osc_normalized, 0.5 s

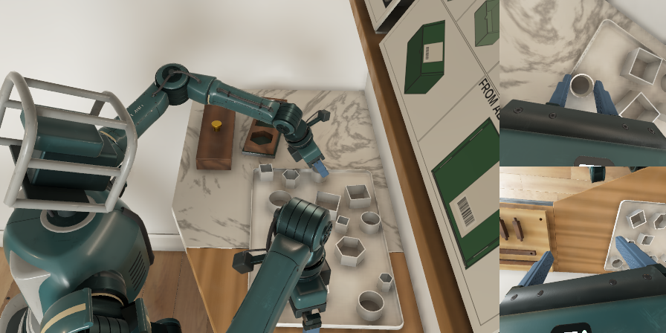R 370 -300 247, 0 0 -100, 0 100 0, 110. L 646 244 46, 49 1 -87, 4 -100 1, 41. Base. Camera 162 -763 986, 21 73 -65, 96 -27 0

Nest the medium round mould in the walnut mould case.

[0.000, 0.000, 0.000, 0.000, 0.000, 0.000, -1.00, -0.030, 0.295, 0.427, -0.001, -0.003, 0.124, 0.42, 0.000, 0.000, 0.000]
